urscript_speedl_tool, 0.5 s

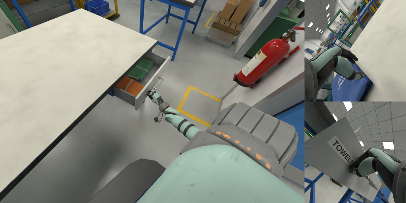R 52 618 470, -55 50 67, -32 -87 39, 0, tips 11 32 104, 18 37 104, 3 40 104. L -526 306 -37, -12 98 13, 67 17 -72, 38, tips 13 -14 104, 18 -64 105, 4 -65 105. Base. Head -43 49. Camera 1308, 10 83 56, 99 -12 0

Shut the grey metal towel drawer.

speedl(in_tool([0.029, 0.036, 0.062, 0.00, 0.00, 0.00]), a=5) # right
rq_move(255) # right
set_thumb([0.000, 0.000, 0.000]) # right
set_index([0.000, 0.000, 0.000]) # right
set_middle([0.000, 0.000, 0.000]) # right
speedl(in_tool([0.000, 0.000, 0.000, 0.00, 0.00, 0.00]), a=5) # left
rq_move(133) # left
set_thumb([0.000, 0.000, 0.000]) # left
set_index([0.000, 0.000, 0.000]) # left
set_middle([0.000, 0.000, 0.000]) # left
set_base([0.000, 0.000, 0.000])
set_head([0.00, 0.00])
